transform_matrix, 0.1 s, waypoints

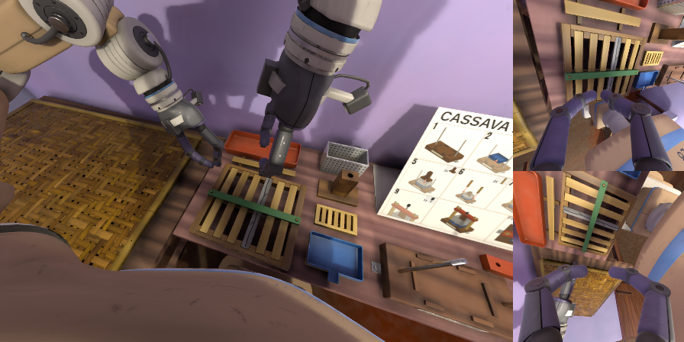R 276 62 276, -10 27 -96, -97 -24 3, 28, tips 0 -23 130, 0 22 131. L 316 190 164, -11 -43 -90, 9 -90 42, 4, tips 0 11 146, 0 -10 147. Base. Head 16 55. Camera 99 22 496, 55 16 -82, 27 -96 0
right matrix: 0.221 -0.970 -0.100 0.276 -0.933 -0.240 0.267 0.062 -0.283 0.034 -0.958 0.276; gripper: 0.028; thumb: 0.000 -0.023 0.130; index: 0.000 0.022 0.131
left matrix: 0.990 0.092 -0.109 0.316 0.037 -0.903 -0.428 0.190 -0.137 0.420 -0.897 0.164; gripper: 0.004; thumb: 0.000 0.011 0.146; index: 0.000 -0.010 0.147
base: 0.000 0.000 0.000
head: 0.278 0.961

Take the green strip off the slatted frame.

right matrix: 0.068 -0.997 -0.020 0.281 -0.931 -0.071 0.359 0.051 -0.359 -0.006 -0.933 0.198; gripper: 0.029
left matrix: 0.997 0.003 -0.072 0.322 -0.013 -0.975 -0.224 0.199 -0.071 0.224 -0.972 0.145; gripper: 0.005; index: 0.000 -0.011 0.146
head: 0.282 0.959
